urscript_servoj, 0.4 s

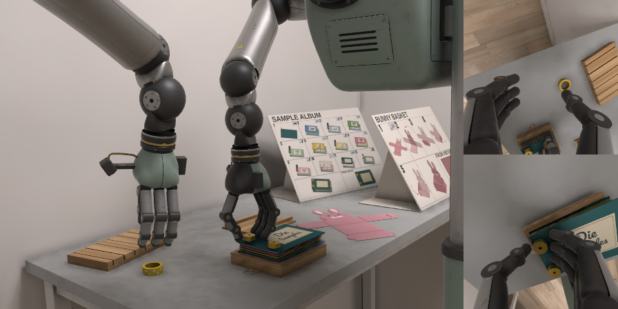R joints 95 -5 -127 108 -53 -6 -46, 347 34 69, 0 0 -100, -41 -91 1, 30, tips 0 -25 145, 23 23 146, 0 23 147, -23 23 146. L joints 93 56 -120 133 -65 -29 -44, 398 255 127, 22 2 -98, 88 -44 19, 69, tips 0 44 145, 23 -43 147, 0 -43 147, -23 -43 147. Torso joints 826. Base. Camera -289 830 376, 64 -76 -14, -77 -64 -4
servoj([1.6638, -0.0942, -2.2180, 1.8859, -0.9185, -0.0979, -0.8000]) # right
rq_move(193) # right
set_thumb([0.000, -0.025, 0.145]) # right
set_index([0.023, 0.023, 0.146]) # right
set_middle([0.000, 0.023, 0.147]) # right
set_ring([-0.023, 0.023, 0.146]) # right
servoj([1.6313, 0.9809, -2.0904, 2.3209, -1.1383, -0.5086, -0.7715]) # left
rq_move(114) # left
set_thumb([0.000, 0.044, 0.145]) # left
set_index([0.023, -0.043, 0.147]) # left
set_middle([0.000, -0.043, 0.147]) # left
set_ring([-0.023, -0.043, 0.147]) # left
set_torso([0.826])
set_base([0.000, 0.000, 0.0000])

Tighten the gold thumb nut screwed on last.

servoj([1.6758, -0.1013, -2.2273, 1.8896, -0.9047, -0.0913, -1.7042]) # right
rq_move(195) # right
set_thumb([0.000, -0.024, 0.145]) # right
servoj([1.6347, 0.9816, -2.0890, 2.3233, -1.1417, -0.5056, -0.7692]) # left
set_torso([0.824])
set_base([0.000, 0.000, -0.0001])
